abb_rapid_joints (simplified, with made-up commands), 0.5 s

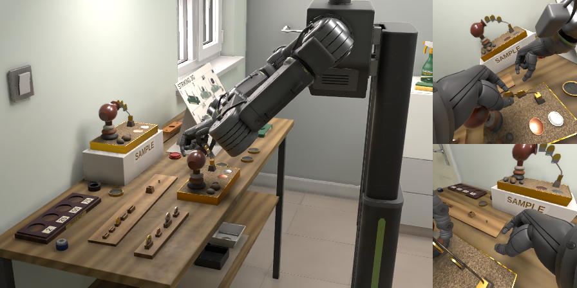R joints 42 46 -81 95 28 -20 83, 498 -91 77, -4 60 -80, 100 6 0, 14, tips 13 20 104, 13 58 105, 5 36 62, -8 34 55, -18 33 50. L joints 45 24 -84 113 7 -78 91, 429 -34 131, 5 -23 -97, -100 3 -5, 7, tips 12 -26 104, 13 -54 106, 6 -36 58, -9 -34 51, -19 -34 46. Torso joints 868. Base. Camera 52 1550 721, 20 -92 -34, -98 -21 0
T_ROB_R: MoveAbsJ [42.1,45.8,-80.7,94.7,28.2,-20.1,82.7], v10, fine, tool0;
T_ROB_R: g_MoveTo 14.3;
T_ROB_R: Set_thumb [12.8,20.2,104.5];
T_ROB_R: Set_index [13.2,58.2,105.0];
T_ROB_R: Set_middle [5.3,36.0,62.2];
T_ROB_R: Set_ring [-8.0,34.1,55.4];
T_ROB_R: Set_little [-18.0,33.0,49.8];
T_ROB_L: MoveAbsJ [44.5,24.3,-84.3,112.8,7.2,-77.6,91.3], v10, fine, tool0;
T_ROB_L: g_MoveTo 6.6;
T_ROB_L: Set_thumb [12.3,-25.9,104.4];
T_ROB_L: Set_index [12.6,-54.1,105.6];
T_ROB_L: Set_middle [5.7,-36.1,57.5];
T_ROB_L: Set_ring [-8.8,-34.3,50.7];
T_ROB_L: Set_little [-18.7,-33.5,45.8];
Set_torso [867.8];
Set_base [0.0,0.0,0.0];

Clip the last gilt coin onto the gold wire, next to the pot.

T_ROB_R: g_MoveTo 14.1;
T_ROB_R: Set_thumb [12.9,20.1,103.9];
T_ROB_R: Set_index [13.2,57.9,105.0];
T_ROB_R: Set_middle [5.2,36.2,62.0];
T_ROB_R: Set_ring [-8.1,34.3,55.4];
T_ROB_R: Set_little [-17.9,33.1,49.1];
T_ROB_L: MoveAbsJ [44.6,24.4,-84.2,113.2,7.4,-78.0,91.2], v10, fine, tool0;
T_ROB_L: g_MoveTo 6.8;
T_ROB_L: Set_thumb [12.1,-25.5,104.0];
T_ROB_L: Set_index [12.6,-53.5,105.6];
T_ROB_L: Set_middle [4.8,-35.9,62.2];
T_ROB_L: Set_ring [-8.8,-34.5,55.1];
T_ROB_L: Set_little [-17.6,-32.9,49.2];
Set_base [-0.2,-0.1,0.0];
